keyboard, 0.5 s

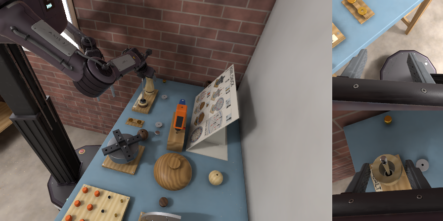R -53 552 877, 30 78 54, 88 0 -48, 60. L -268 586 720, 32 78 -54, -86 0 -51, 69. Base. Camera 680, 5 67 74, 100 -8 0

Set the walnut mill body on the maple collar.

R> a5 r9 s9 z7
